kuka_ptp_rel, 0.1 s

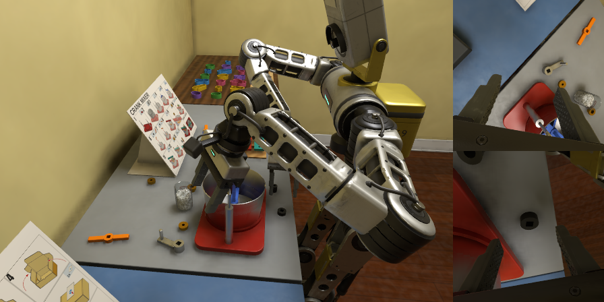R joints 105 2 -127 132 -133 37 64, 215 65 65, 2 44 -90, -100 5 0, 64. L joints 87 84 -60 114 90 -96 -116, 406 389 301, 38 -1 -92, 51 -83 22, 64. Torso joints 467. Base. Camera 306 887 705, 9 -85 -52, -99 -11 0

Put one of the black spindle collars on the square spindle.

R: PTP_REL {A1 -1.21, A2 -0.51, A3 -0.18, A4 -0.82, A5 -0.68, A6 0.39, A7 0.06}
